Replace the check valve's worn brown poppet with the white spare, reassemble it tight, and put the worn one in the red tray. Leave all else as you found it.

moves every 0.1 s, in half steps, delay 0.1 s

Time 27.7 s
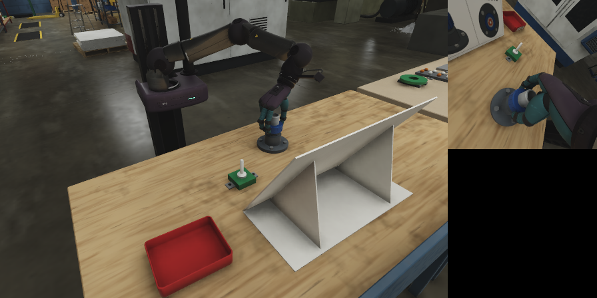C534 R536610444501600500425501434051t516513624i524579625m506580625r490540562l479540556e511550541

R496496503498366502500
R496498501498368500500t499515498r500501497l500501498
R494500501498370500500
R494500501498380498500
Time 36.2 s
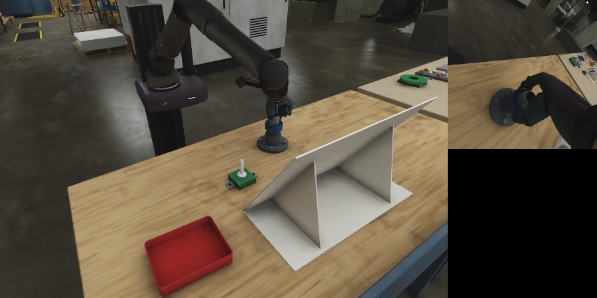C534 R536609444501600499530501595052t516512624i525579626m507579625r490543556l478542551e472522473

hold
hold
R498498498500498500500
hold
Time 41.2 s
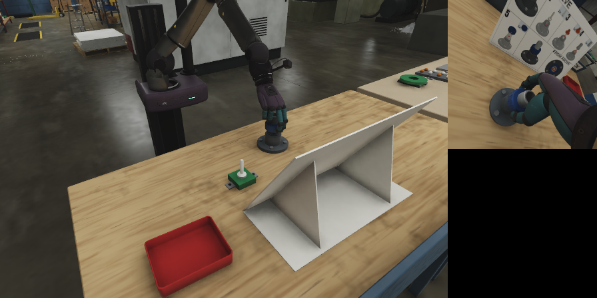C534 R536609444499600501542501409051t518513624i524579625m506579625r490540558l479541553e488512536

R496498503498412498500e397444360
R496498501500414498500t496515498r500502499e409466371
R496496501500414498500
R496496499500406498500
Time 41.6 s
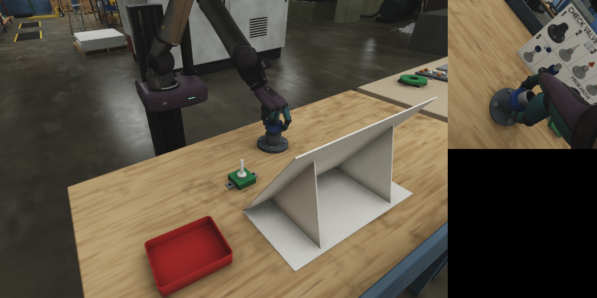C534 R536609444499600500581501442051t516513624i524580626m506580625r490542556l478542551e471500512

R496496499500390498500
R495496497500396498500
R495496497502428498500
hold
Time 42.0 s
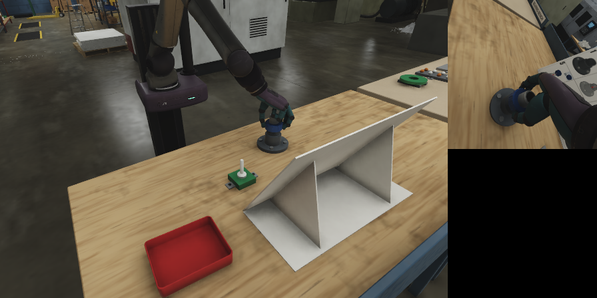C534 R536608444499600499600501496051t515513624i524579626m506580625r490543556l478542551e462501495

hold
hold
hold
Rt500512499i499494499m501493499
Rt500504500i500498500m500497500
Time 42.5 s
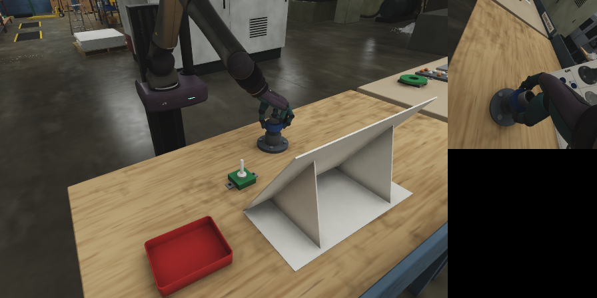C534 R536608444500600500600500505051t514514624i524579626m506580625r490543556l478542551e461503491

Rt500499500i500501500m500501500
Rt500497500i500503500m500503500
Rt499496500i500504500m500504500
hold
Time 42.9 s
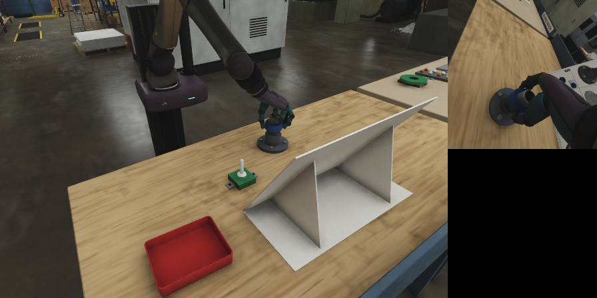C534 R536608444500600500600500505056t514511624i524582626m506582625r490543556l478542551e461503491

Rt500498500i500502500m500501500
Rr500497503l500500503
R498496502t501495500i499505500m500505500r500498506l500499503
R498480500t501484500i500517500m500517500r500499505l501498506
R498462500i500516500r500500503l500499503
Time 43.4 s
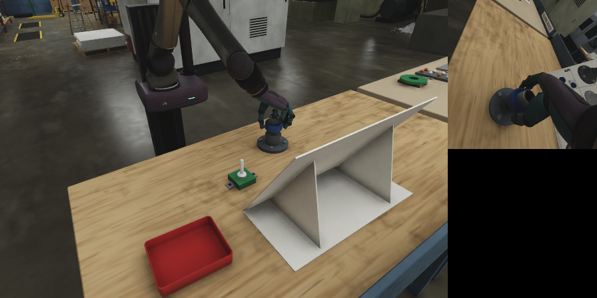C534 R536608444500600500600500505062t514508625i524585626m506585625r490540559l478541553e461503491

R495456497503508495500i500510499r500500502l500500503
R495462497511516492500r500500502l500500502
R493468493516526487500r500500502
R493472491520530487500r500500502
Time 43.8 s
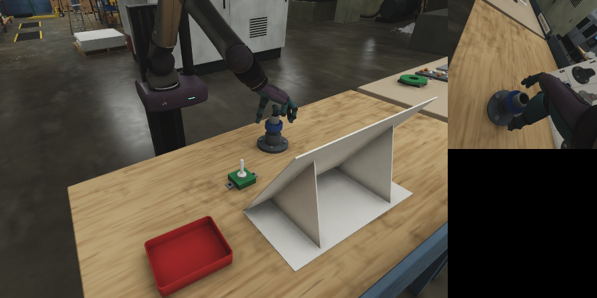C534 R536602444502600502600498501093t515493624i524601626m506601625r490540563l478540557e459501493

R490472489522532484500r500500502l501500501
R490472489522534484500r500500502
R491474491520532485500l500499501
R493476491518530487500l500499501
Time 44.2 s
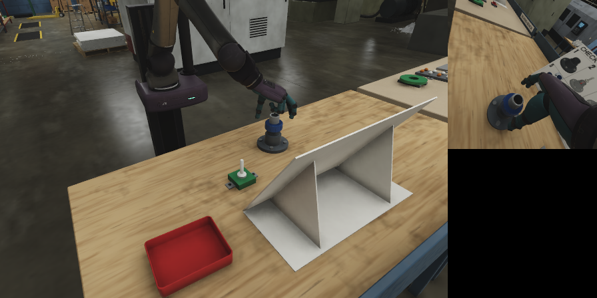C534 R535598442512598513598491483093t515493624i524601625m506601625r490540565l479540559e456499493

R493482495515522490500
R495486495511516492500
R496490499507510495500
hold
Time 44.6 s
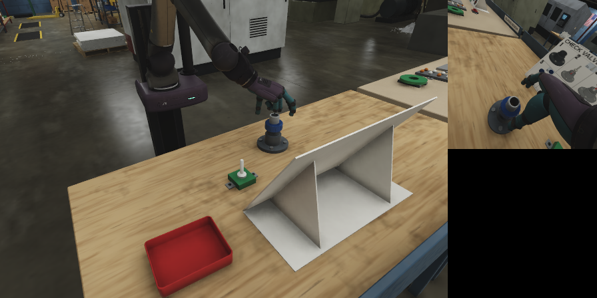C534 R535594441521596520594487467093t515493624i524601625m506601625r490540566l479539560e453498494

R496498501
hold
hold
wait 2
Rt500499500i499501500m500495500
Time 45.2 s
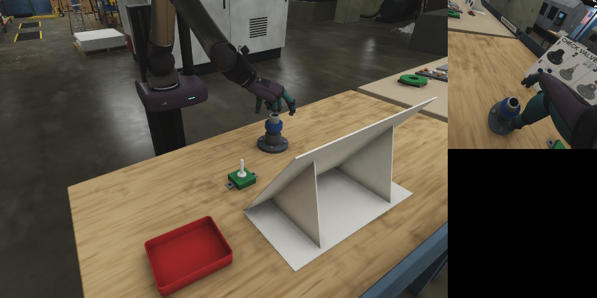C534 R535594441522595521593486465093t515493624i524601625m506601625r490540566l479539560e453498494

Rt500498499i496502499m499476495
Rt500497499i493503499m499452476
Rt500497499i493503499m500451460
Rt500497499m500470456
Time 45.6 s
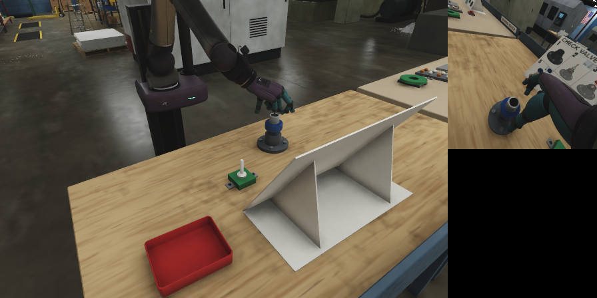C534 R535594441522595521593486465078t515490624i519604624m506563612r490540566l479539560e453498494

Rm500489473
Rm501498489
Rm501499496
Ri500502499
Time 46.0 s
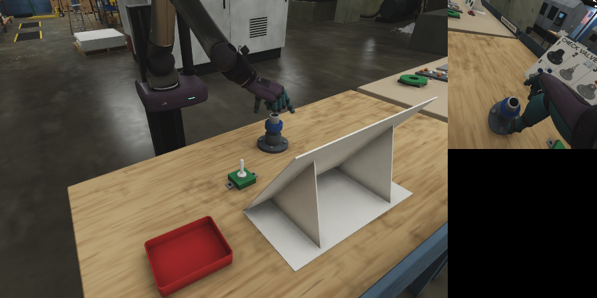C534 R535594441522595521593486465071t515488623i516604624m506544576r490540566l479539560e453498494

Rt500502501i499499500m500500499
R494498501502504498500t500518502i499488501
R492500499505510495500t500517501i500488500
R486500498511518492500t500513500
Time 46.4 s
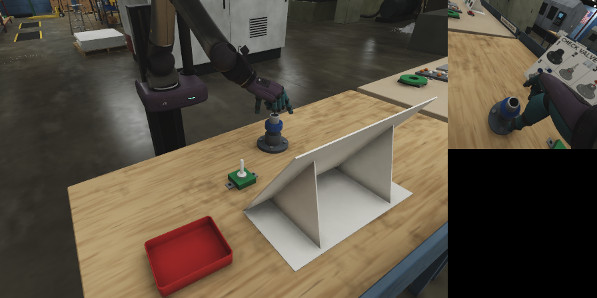C534 R534594441523595521592486464057t515497625i515595626m506544574r490540566l479539560e453498494

R479502497518526487500t500509499i500491499
R475504498522532484500t500512500i500487500
R473504496524536484500t500508500
R475504498524538484500t500505500i500494500
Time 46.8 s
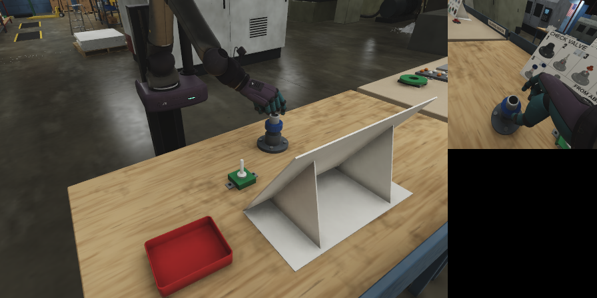C534 R532594441533591527584484449035t515512624i515581625m506544574r490540566l479539560e450497493

R475504498523538482500t500503500i500498500
R473504498523538482500
R473506498523536482500t500501500i500497500
R473506498524536484500t500505499i500492499m500500498r500500499l500500499
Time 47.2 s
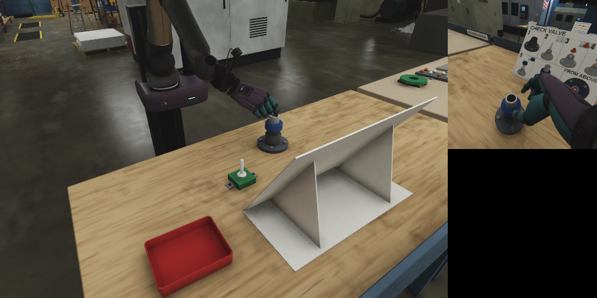C534 R529595440548582530569485429030t515516624i515577625m506544574r490540566l479539560e447497494

R474506500524536484500t500503500i500497500m500500499r500500501
R474504500524538484500t500500501i500502500m500500501l501500500
R474504500523538482500t500498501m500500501r500500501
R476504500522536484500l500500501
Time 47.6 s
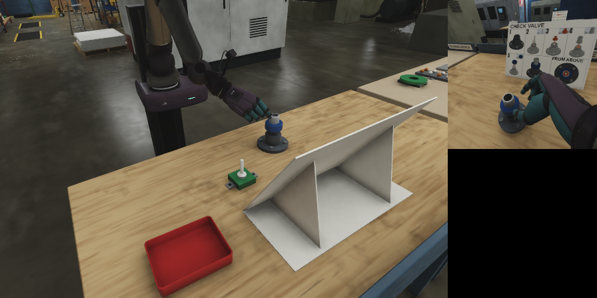C534 R525596440562573529551491414027t515518625i515575625m506544574r490540566l479539559e445496494

R478506499522532484500
R482504501518526487500
R486504500513520490500
R490502502507514495500
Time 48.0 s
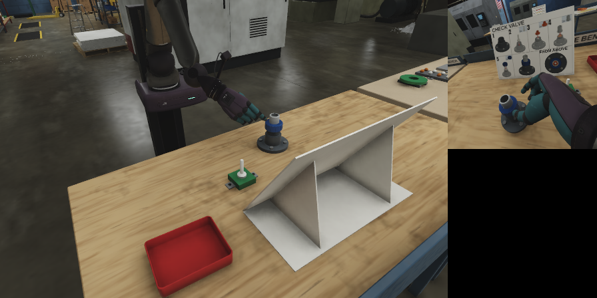C534 R522596440573564525534498406028t515517625i515576625m506544574r490540566l478539560e444495495

hold
hold
R498498500
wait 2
R513504506
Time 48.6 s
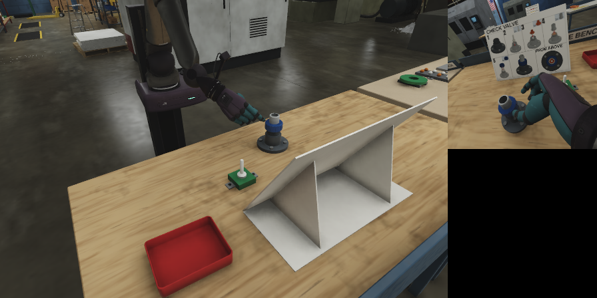C534 R522597439575562523529500404028t515517625i515576625m506544574r490540566l478539560e444495495

R528510510
R543516514
R547518515
R543514515
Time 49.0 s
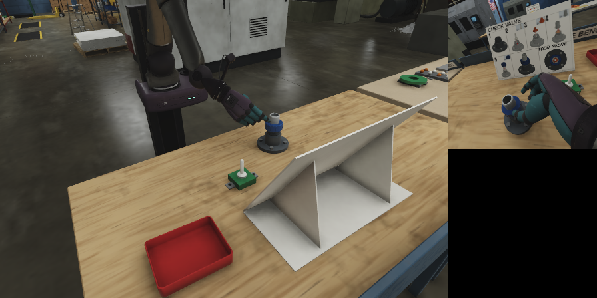C534 R527599441575562523529500404028t515517625i515576625m506544574r490540566l478539560e447496494

R537512514t500502499
R530508511t500506499i500496500m500500499r500500499l501500499
R524506508t500503500i500497500m500499500r500500499l501500500
R513504506t500504500i500497500m500500499l500500499
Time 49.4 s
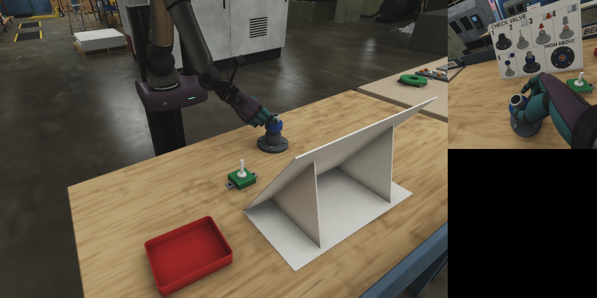C534 R533601443575562523529499404024t515520624i515575625m506544574r490540566l479539560e452498493

Rt500499500i500501500m500500501l500500501
R500498502i500501500r500500501l500500501
Rt500504500i500496500l500500501
Rt500504500i500496500
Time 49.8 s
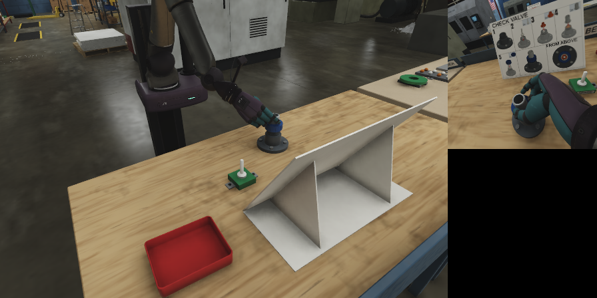C534 R535601443575562523529500404024t515520624i515574625m506543574r490540566l479539560e453498493

Ri500496500l500500499
Rt500504500i500496500
hold
Rt500499500i500496500
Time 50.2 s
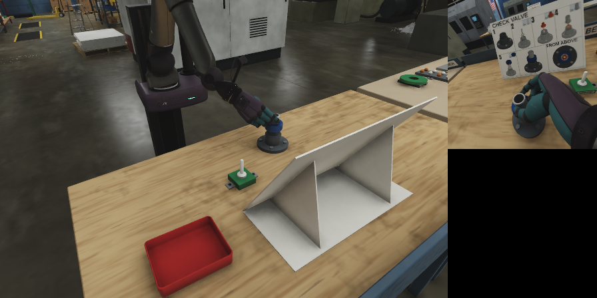C534 R535601443575562523529500404017t515525624i515570625m506543574r490540566l478539559e453498493

Rt500502499i500497499m500500499r500500499
Rt500507498i500494498m500500497r500500497l501501498
Rt501513497i501491497
Ri501491498m500500497r500500497l501500497
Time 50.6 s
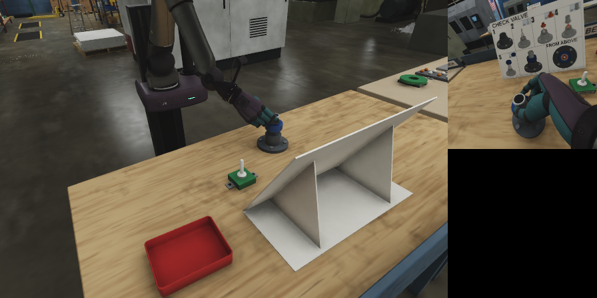C534 R535601443575562523529500404016t515525624i515568625m506543573r490540565l479539558e453498493

Rt501511498m500500497r500500497l500500498
Rm500500497r500500497l500500498
Rm500500497r500500497l500500498
Rm500500497r500500497l501501498
hold
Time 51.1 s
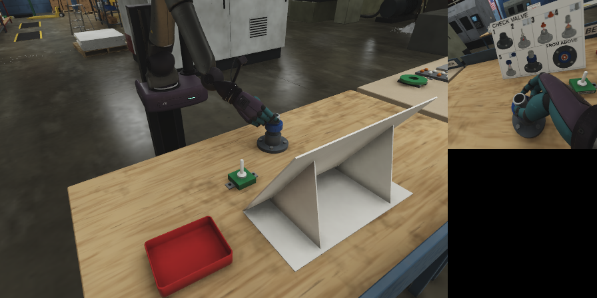C534 R535601443575562523529500404015t515526624i515568625m506543568r490540560l479540555e453498493

Rt500509498i501490498m500500497r500501497l500501498
hold
R498496500
R496494501m500501498r499501498l500501498
R496490501
R496486501
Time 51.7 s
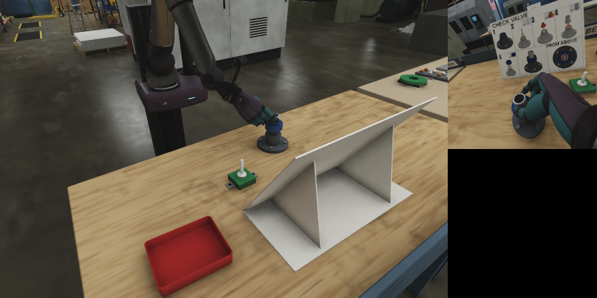C534 R535601443575562523529500404015t515526624i515568625m507544564r490541557l479541552e453498493

R498486500i502490498m500501499r500502499
hold
R498492502
hold
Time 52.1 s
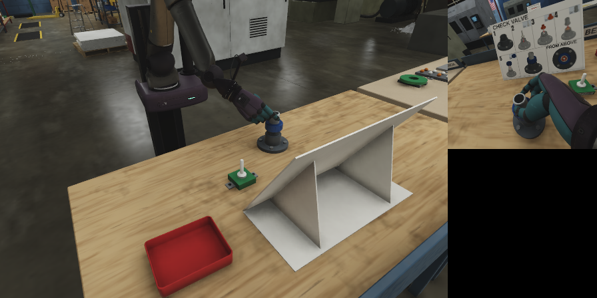C534 R535599443575562523529500404016t515526624i515568625m506545563r490543555l478542551e452498494

R498494500
R498494500
R498492500
R496492501
